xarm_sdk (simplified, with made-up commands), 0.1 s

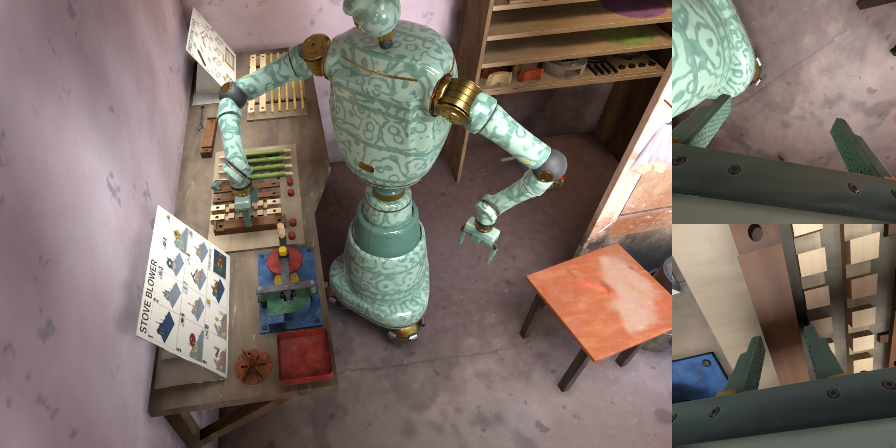R 459 -260 861, 1 0 -100, -74 -67 -1, 45. L -22 362 636, 6 -4 -100, 8 100 -4, 110. Base. Camera 1162 678 2020, -53 -43 -73, -59 81 -4
right.set_servo_cartesian([459.3, -259.6, 861.2, -179.7, -0.5, -47.8])
right.set_gripper_position(345)
left.set_servo_cartesian([-21.9, 361.6, 636.2, -177.8, 3.6, 175.7])
left.set_gripper_position(850)
base.move(0.0, 0.0, 0.0)

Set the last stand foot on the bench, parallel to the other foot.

right.set_servo_cartesian([458.9, -260.1, 856.3, -179.7, -0.5, -47.8])
left.set_servo_cartesian([-21.9, 361.5, 636.0, -177.8, 3.6, 175.7])
